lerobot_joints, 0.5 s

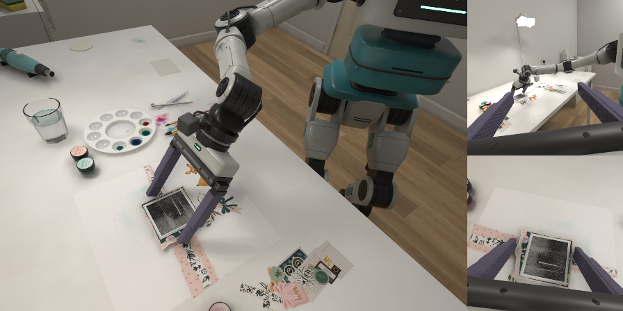R joints 59 49 -53 72 -143 76 60, 645 -509 20, 43 -39 -81, -67 -74 0, 115. L joints 40 28 -7 98 118 -86 136, 449 85 289, -8 -99 -7, -100 8 5, 128. Torso joints 249. Camera 934 -362 497, -70 -8 -71, -18 98 7
{"right_j1.pos": 58.7, "right_j2.pos": 49.3, "right_j3.pos": -52.6, "right_j4.pos": 71.5, "right_j5.pos": -143.1, "right_j6.pos": 75.7, "right_j7.pos": 59.7, "right_grip.pos": 90, "left_j1.pos": 40.2, "left_j2.pos": 28.2, "left_j3.pos": -7.5, "left_j4.pos": 97.6, "left_j5.pos": 117.7, "left_j6.pos": -86.0, "left_j7.pos": 136.2, "left_grip.pos": 100, "t1.pos": 249.1}

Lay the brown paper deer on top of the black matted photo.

{"right_j1.pos": 58.7, "right_j2.pos": 49.2, "right_j3.pos": -52.7, "right_j4.pos": 71.4, "right_j5.pos": -143.2, "right_j6.pos": 75.7, "right_j7.pos": 59.6, "right_grip.pos": 100, "left_j1.pos": 40.2, "left_j2.pos": 28.2, "left_j3.pos": -7.5, "left_j4.pos": 97.6, "left_j5.pos": 117.7, "left_j6.pos": -86.0, "left_j7.pos": 136.1, "left_grip.pos": 100, "t1.pos": 249.1}
